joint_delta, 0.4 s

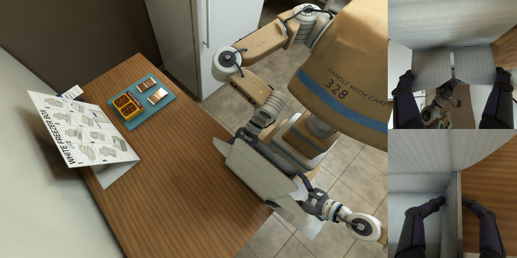R joints 86 22 -107 122 -83 -59 -75, 440 -173 852, 70 4 -72, 0 -100 -6, 24, tips 0 -21 144, 0 19 144. L joints 72 36 -88 100 -37 8 -33, 391 27 872, 3 -79 -61, 100 0 4, 126, tips 0 88 138, 0 -84 141. Torso joints 467. Base. Camera 667 -76 1574, -25 -38 -89, -73 67 -8

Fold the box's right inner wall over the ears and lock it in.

R519521468506568497463478t500514497i500480494 L498498498495501502492500t500486507i500518508 T502 B500500500
